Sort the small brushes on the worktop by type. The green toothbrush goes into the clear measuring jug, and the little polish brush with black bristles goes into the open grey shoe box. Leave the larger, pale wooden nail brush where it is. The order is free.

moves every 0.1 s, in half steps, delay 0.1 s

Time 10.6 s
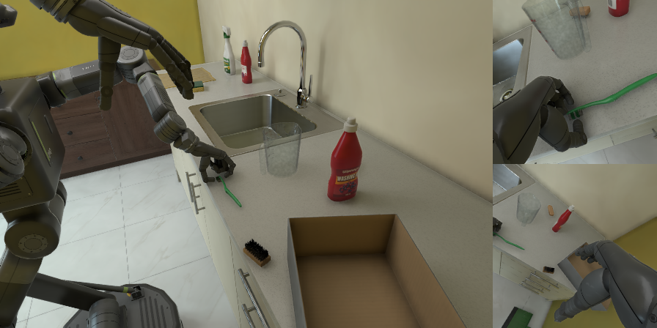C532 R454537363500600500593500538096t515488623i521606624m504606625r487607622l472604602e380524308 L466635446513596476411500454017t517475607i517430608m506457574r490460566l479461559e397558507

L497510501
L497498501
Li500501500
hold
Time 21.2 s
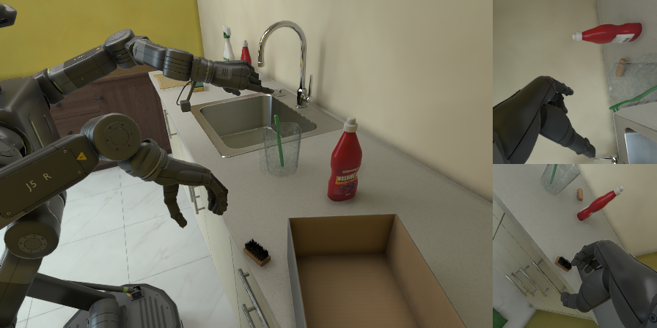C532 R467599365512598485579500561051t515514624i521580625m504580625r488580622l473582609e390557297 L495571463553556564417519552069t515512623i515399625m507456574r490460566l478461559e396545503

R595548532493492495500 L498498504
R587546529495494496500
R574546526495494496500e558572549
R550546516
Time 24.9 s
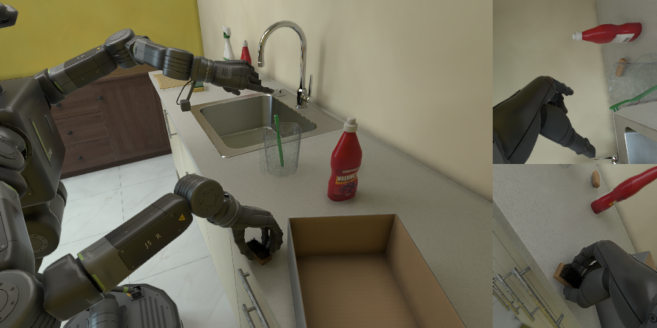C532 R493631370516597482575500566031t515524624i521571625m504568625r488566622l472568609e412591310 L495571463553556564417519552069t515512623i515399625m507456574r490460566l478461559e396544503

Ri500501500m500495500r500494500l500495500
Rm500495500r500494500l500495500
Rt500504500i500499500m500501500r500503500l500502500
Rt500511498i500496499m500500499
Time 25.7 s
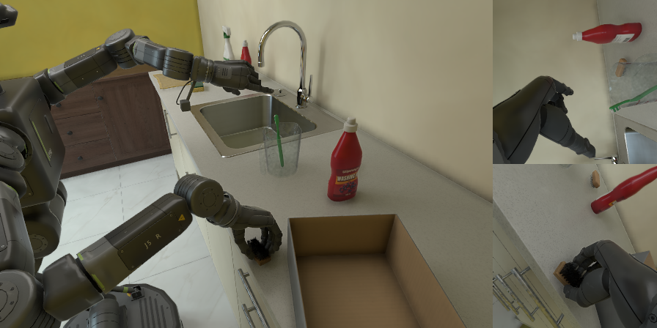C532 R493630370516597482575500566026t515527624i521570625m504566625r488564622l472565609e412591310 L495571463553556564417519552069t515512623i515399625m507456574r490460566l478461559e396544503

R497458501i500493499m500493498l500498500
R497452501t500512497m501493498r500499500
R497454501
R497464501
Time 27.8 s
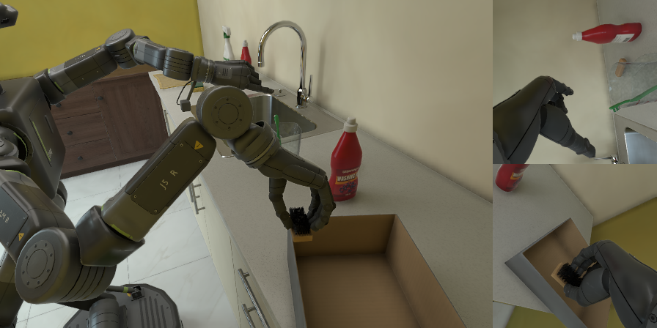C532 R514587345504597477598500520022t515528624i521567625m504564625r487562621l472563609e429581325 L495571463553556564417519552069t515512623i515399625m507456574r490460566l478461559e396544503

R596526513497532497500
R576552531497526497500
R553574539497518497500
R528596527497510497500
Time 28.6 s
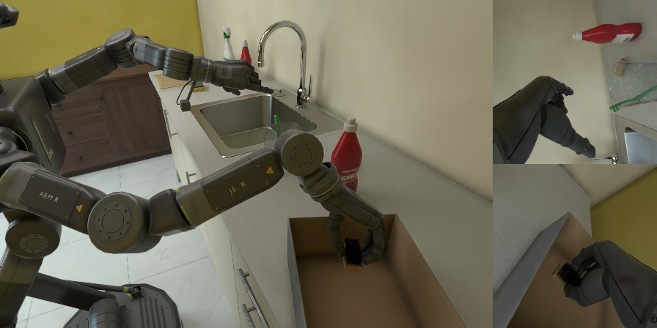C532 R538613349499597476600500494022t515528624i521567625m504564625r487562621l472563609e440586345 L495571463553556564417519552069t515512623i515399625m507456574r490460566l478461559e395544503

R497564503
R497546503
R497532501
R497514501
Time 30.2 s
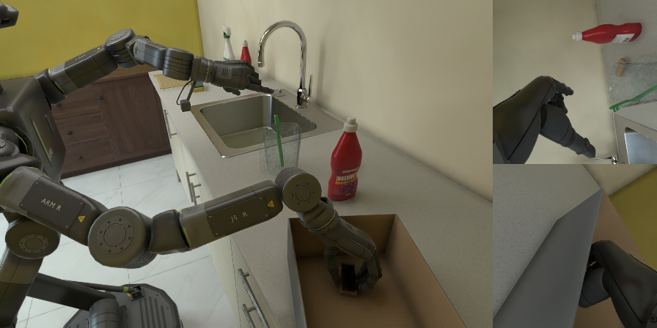C532 R538629349498597476600500494031t515523624i521571625m504568626r487566621l472567609e438592345 L495571463553556564417519552069t515512623i515399625m507456574r490460566l478461559e395544503

Ri500501500
Rt500499500i500499500m500502500r500503500l501503500
Rt500494500i500505500m500507500r500507500l501507500
R497494501t500488500i500511500m500512500r500512500l500512500
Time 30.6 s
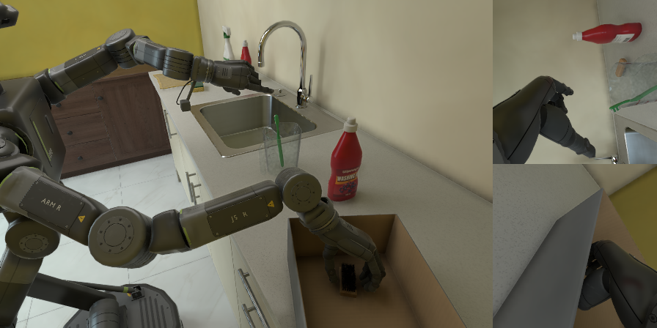C532 R538629349498597476600500494042t515518624i521576625m504575626r487575621l472578609e438592345 L495571463553556564417519552069t515512623i515399625m507456574r490460566l478461559e395544503

Rt500484500i500516500m500516500r500516500l500514498
Rt500482500i500517500m500517500r500517500l500514496
Rt500482499i500517499m500517499r500518500l500512495
Rt501486498i500513498m500514499r501511500l500510495
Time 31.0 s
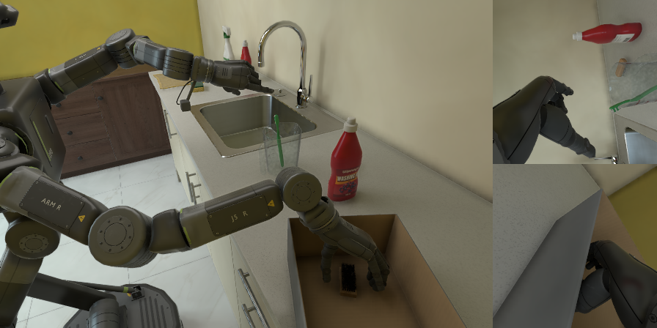C532 R538629349498597476600500494076t515502625i521593626m504592626r487593621l472594607e438592345 L495571463553556564417519552069t515512623i515399625m507456574r490460566l478461559e395544503

Rr501507500
Rm500504500r500504500
Rt500499500i500501500
hold
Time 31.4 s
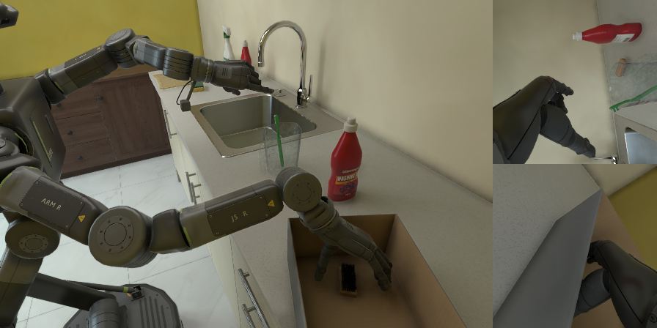C532 R538629349498597476600500494096t515488623i521606624m504606625r488606621l472604602e438592345 L495571463553556564417519552069t515512623i515399625m507456574r490460566l478461559e395544503

hold
hold
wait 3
R495492502
R495476502
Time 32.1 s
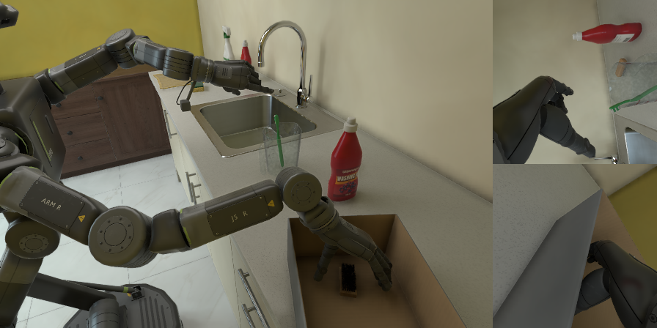C532 R538629349498597476600500494096t515488623i521606624m504607625r487607621l472604602e438592345 L495571463553556564417519552069t515512623i515399625m507456574r490460566l478461559e395544503

R496456500
R497430501
R497412501
R497396503
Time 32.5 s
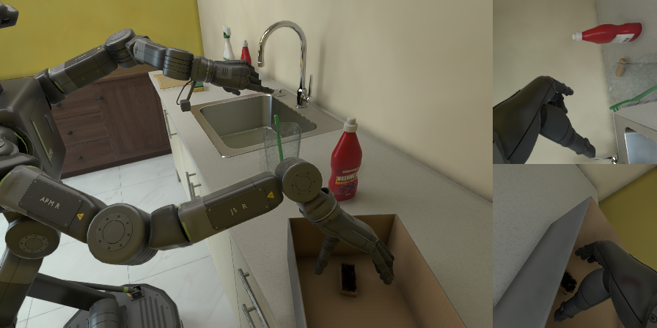C532 R538622349498597476600500494096t515488623i521606624m504607625r487607621l472604602e439589345 L495571463553556564417519552069t515512623i515399625m507456574r490460566l478461559e395544503

R497392503
R497396503
R496408500
R496428500
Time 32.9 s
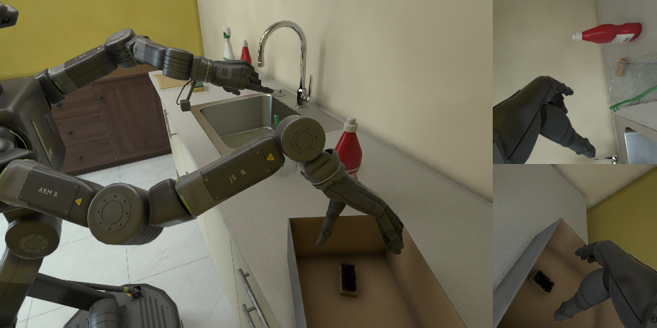C532 R538602349499597476600500494096t515488623i521606624m504607625r487607621l472604602e441579347 L495571463553556564417519552069t515512623i515399625m507456574r490460566l478461559e395544503

R496442500
R497464501
hold
hold
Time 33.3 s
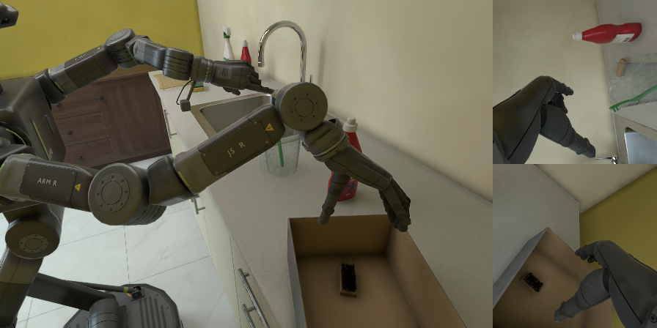C532 R538590349498597476600500494096t515488623i521606624m504607625r487607621l472604602e443573350 L495571463553556564417519552069t515512623i515399625m507456574r490460566l478461559e395544503

hold
R495498502
hold
hold
hold
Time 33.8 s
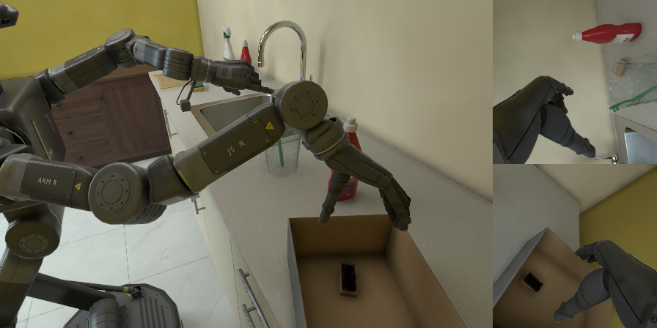C532 R538590349498597476600500494096t515488623i521606624m504607625r487607621l472604602e443573350 L495571463553556564417519552069t515512623i515399625m507456574r490460566l478461559e395544503

hold
hold
hold
hold
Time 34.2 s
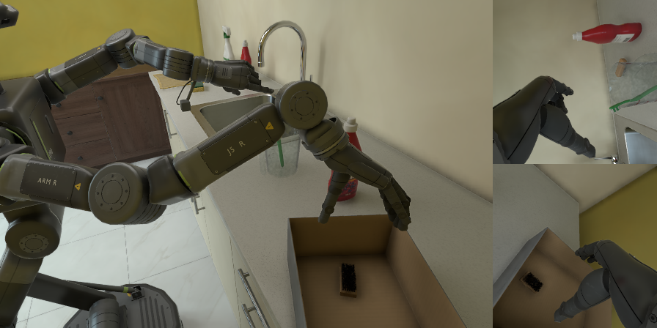C532 R537590349498597476600500494096t515488623i521606624m504607625r487607621l472604602e443573350 L495571463553556564417519552069t515512623i515399625m507456574r490460566l478461559e395544503

hold
hold
hold
hold
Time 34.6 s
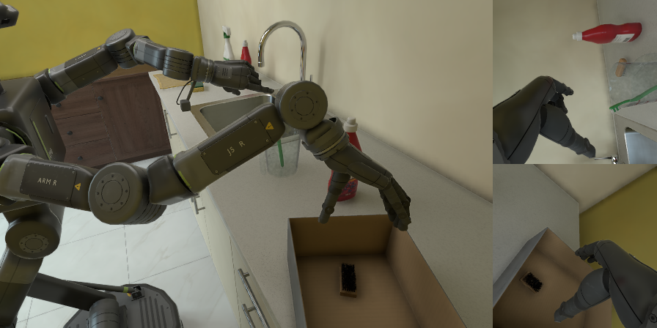C532 R538590349498597476600500494096t515488623i521606624m504607625r487607621l472604602e443573350 L495571463553556564417519552069t515512623i515399625m507456574r490460566l478461559e395544503

done
